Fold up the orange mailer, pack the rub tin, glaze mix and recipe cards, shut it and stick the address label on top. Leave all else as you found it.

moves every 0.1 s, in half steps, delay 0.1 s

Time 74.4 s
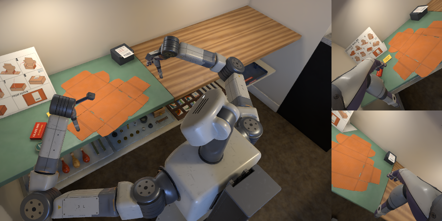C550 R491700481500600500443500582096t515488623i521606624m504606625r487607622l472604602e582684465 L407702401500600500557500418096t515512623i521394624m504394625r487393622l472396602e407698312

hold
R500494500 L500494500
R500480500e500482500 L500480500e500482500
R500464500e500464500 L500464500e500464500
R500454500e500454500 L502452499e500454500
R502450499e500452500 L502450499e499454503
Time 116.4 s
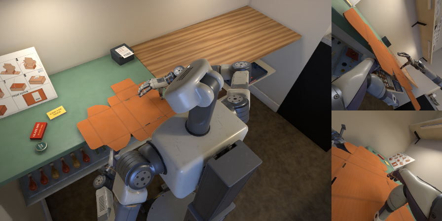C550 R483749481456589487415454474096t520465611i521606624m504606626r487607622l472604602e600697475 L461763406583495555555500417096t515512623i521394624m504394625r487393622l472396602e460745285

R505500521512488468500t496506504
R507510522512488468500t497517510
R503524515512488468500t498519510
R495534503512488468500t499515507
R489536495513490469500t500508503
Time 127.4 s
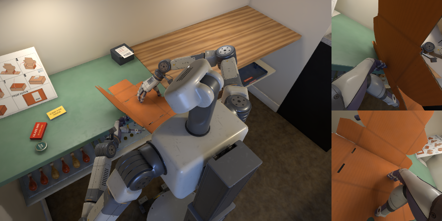C550 R484756484500600500410500456096t515490623i521606624m505606626r487607622l472604602e579680482 L466745428580533550554495416096t515512623i521400626m504394625r487393622l472396602e437743301

Li502502501
Rm499504500 Li501503501
Li501502500
hold
Rt501502501 Li502501500
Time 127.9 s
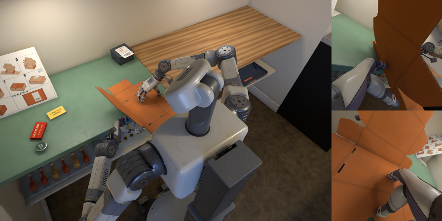C550 R484757484500600500410500456096t515491623i521606624m504606625r487607622l472604602e578680482 L466745428580533550555495416096t515512623i521401626m504394625r487393622l472396602e437743301

Li502501500
Rm499504499
Rt502501500 Li502502501
Li502503501
Rm499504500
Li502504501
Li502505501
hold
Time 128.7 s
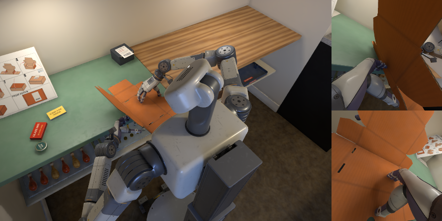C550 R484757484500600501410501456096t516491623i521606624m504606625r487607622l472604602e578680482 L466745428580533550554495416096t515512623i521401626m504394625r487393622l472396602e437743301

Rt501502501
Rm498504501 Li501504501
Rm498503501
Rt502501500
hold
Li502503501
hold
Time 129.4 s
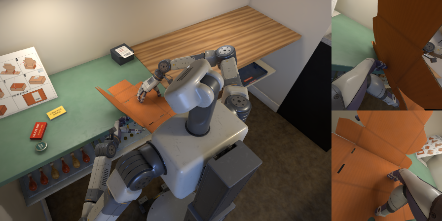C550 R484757484500600500410500456096t516491623i521606624m504607625r487607622l472604602e578680482 L466745428580533550554495416096t515512623i521404627m504394625r487393622l472396602e437743301

Rt501501500m498502500 Li502501500
Li502500500
Li502499500
Rt501502501 Li502499500
hold
Li502498499
Rt501501500
Rm499501501
hold
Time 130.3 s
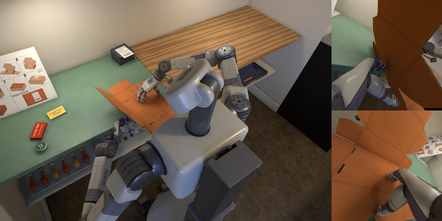C550 R484757484500600500410500456096t516491623i521606624m504607625r487607622l472604602e578680482 L466745427580533550554495416096t515512623i521402626m504394625r487393622l472396602e437743301

hold
Rt500501500 Li502500500
hold
Li502501501
hold
Rm499501500 L501502504i502502501
L502500521495498506500
L503494539487494513500i502500500
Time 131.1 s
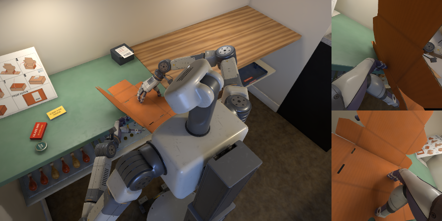C550 R484757484500600500410500456096t516491623i521606624m504607625r487607622l472604602e578680482 L466745428580533550555495416096t515512623i521404627m504394625r487393622l472396602e437743302

L501492555483492521500
L498496562480492524500i500496499
L494498562480492524500i499495499
L495496559481494525500i500496499
Rm499500501 L500498553482494527500i500496499
